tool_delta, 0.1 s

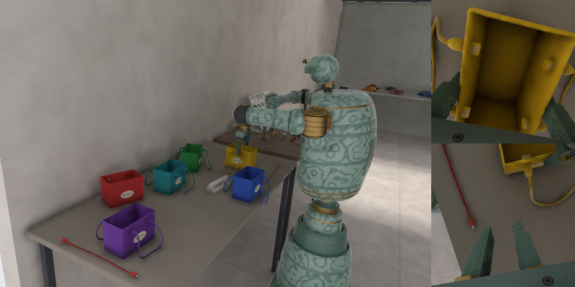R 321 526 1761, -8 99 -15, -88 0 48, 26. L 182 594 1695, -1 100 -1, 48 1 87, 89. Base. Camera 688, 2 31 95, 100 -6 0

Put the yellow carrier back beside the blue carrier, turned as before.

R500500500 L498491482500500496498 B500500500
